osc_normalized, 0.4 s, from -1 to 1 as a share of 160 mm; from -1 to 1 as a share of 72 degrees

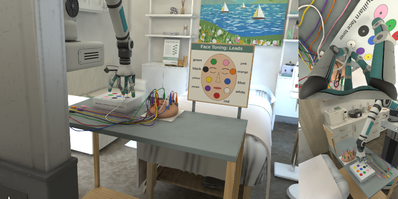R 629 79 105, 0 0 -100, 96 -26 0, 8, tips 0 -11 146, 89 -29 145, 8 11 146, -6 9 146, -89 -29 145. Base. Camera -589 -612 430, 88 40 -25, 42 -91 3

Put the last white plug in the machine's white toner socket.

[-0.003, 0.003, -0.074, 0.000, 0.000, 0.000, 1.00, 0.000, -0.014, 0.001, 0.007, -0.006, 0.000, 0.000, 0.006, 0.000, -0.014, 0.016, 0.010, -0.006, 0.001, 0.000, 0.000, 0.000, 0.000]
